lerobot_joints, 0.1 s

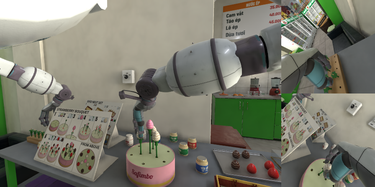R joints 101 51 -105 126 43 -54 61, 579 -67 188, 2 1 -100, 86 52 2, 21, tips 22 36 153, 33 77 154, 9 78 155. L joints 109 58 -123 73 74 -89 121, 663 659 131, -16 -5 -99, 26 -96 1, 31, tips 21 -32 153, 34 -84 155, 9 -84 155. Torso joints 534. Base. Camera 34 -296 417, 92 37 -9, 37 -93 -2
{"right_j1.pos": 100.6, "right_j2.pos": 50.5, "right_j3.pos": -104.9, "right_j4.pos": 126.4, "right_j5.pos": 43.4, "right_j6.pos": -53.8, "right_j7.pos": 61.2, "right_grip.pos": 18, "right_thumb_x.pos": 21.6, "right_thumb_y.pos": 35.8, "right_thumb_z.pos": 152.9, "right_index_x.pos": 33.2, "right_index_y.pos": 76.9, "right_index_z.pos": 154.3, "right_middle_x.pos": 9.2, "right_middle_y.pos": 78.3, "right_middle_z.pos": 154.6, "left_j1.pos": 108.9, "left_j2.pos": 57.9, "left_j3.pos": -122.8, "left_j4.pos": 73.1, "left_j5.pos": 73.7, "left_j6.pos": -89.3, "left_j7.pos": 120.7, "left_grip.pos": 26, "left_thumb_x.pos": 20.9, "left_thumb_y.pos": -32.1, "left_thumb_z.pos": 153.5, "left_index_x.pos": 33.7, "left_index_y.pos": -83.6, "left_index_z.pos": 154.7, "left_middle_x.pos": 8.8, "left_middle_y.pos": -84.2, "left_middle_z.pos": 154.8, "t1.pos": 533.7, "forward.pos": 0.0, "left.pos": 0.0, "turn_left.pos": 0.0}

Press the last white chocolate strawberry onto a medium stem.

{"right_j1.pos": 100.5, "right_j2.pos": 50.5, "right_j3.pos": -105.0, "right_j4.pos": 126.4, "right_j5.pos": 43.2, "right_j6.pos": -53.9, "right_j7.pos": 61.3, "right_grip.pos": 5, "right_thumb_x.pos": 22.6, "right_thumb_y.pos": 47.8, "right_thumb_z.pos": 149.9, "right_index_x.pos": 32.2, "right_index_y.pos": 71.9, "right_index_z.pos": 152.3, "right_middle_x.pos": 8.2, "right_middle_y.pos": 72.3, "right_middle_z.pos": 151.6, "left_j1.pos": 109.8, "left_j2.pos": 59.2, "left_j3.pos": -123.0, "left_j4.pos": 74.9, "left_j5.pos": 72.0, "left_j6.pos": -88.3, "left_j7.pos": 119.3, "left_grip.pos": 26, "left_thumb_x.pos": 21.0, "left_thumb_y.pos": -32.2, "left_thumb_z.pos": 153.5, "left_index_x.pos": 33.7, "left_index_y.pos": -83.2, "left_index_z.pos": 154.9, "left_middle_x.pos": 8.8, "left_middle_y.pos": -84.4, "left_middle_z.pos": 154.8, "t1.pos": 533.7, "forward.pos": 0.0, "left.pos": 0.1, "turn_left.pos": 0.0}
